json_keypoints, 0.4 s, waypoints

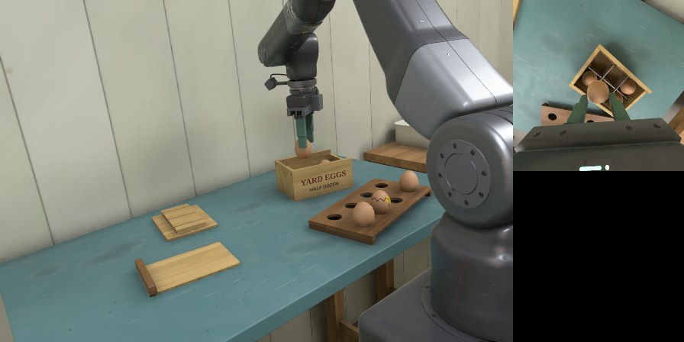R 639 -232 140, 1 1 -100, 47 -88 0, 40. Base. Camera -143 460 405, 79 -53 -30, -59 -80 -11
{"arm": {"points": [638.0, -232.7, 260.5, 625.1, -205.5, 140.5, 653.2, -258.5, 140.5]}, "base": [0.0, 0.0, 0.000]}

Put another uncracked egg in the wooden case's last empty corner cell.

{"arm": {"points": [680.7, -222.4, 260.2, 669.1, -196.1, 140.1, 696.4, -247.3, 140.3]}, "base": [0.1, -0.1, 0.000]}
